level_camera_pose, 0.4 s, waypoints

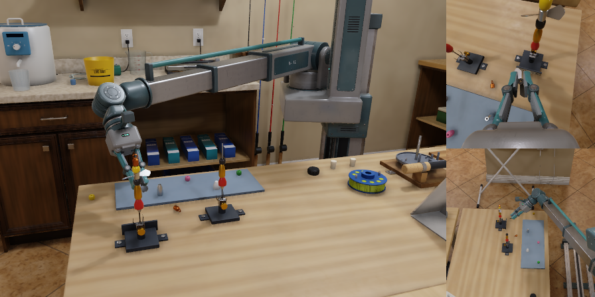R -192 391 819, 41 68 -61, -83 0 -55, 10. Base. Camera 496, 0 35 94, 100 -1 0
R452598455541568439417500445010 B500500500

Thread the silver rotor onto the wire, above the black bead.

R474583457523567430405500469000
